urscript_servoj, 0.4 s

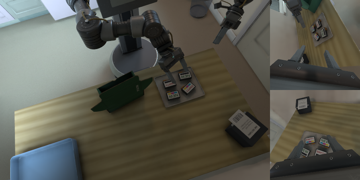R joints 99 0 -89 82 -66 -30 -39, 655 86 164, 65 29 -71, 43 -90 3, 79. L joints 63 63 -36 109 -71 9 -3, 563 311 196, 46 -64 -61, -46 42 -79, 66. Torso joints 627. Base. Camera 945 -166 872, -38 4 -92, 31 95 -9
servoj([1.7200, 0.0044, -1.5608, 1.4381, -1.1583, -0.5160, -0.6775]) # right
rq_move(72) # right
servoj([1.1076, 1.0974, -0.6305, 1.9030, -1.2317, 0.1597, -0.0441]) # left
rq_move(103) # left
set_torso([0.627])
set_base([0.000, 0.000, 0.0000])

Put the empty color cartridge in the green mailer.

servoj([1.6023, -0.1691, -1.5940, 1.1332, -1.0796, -0.4907, -0.7935]) # right
servoj([1.2185, 1.0580, -0.7719, 1.7800, -1.2455, 0.2292, 0.1721]) # left
set_base([0.000, 0.000, 0.0001])
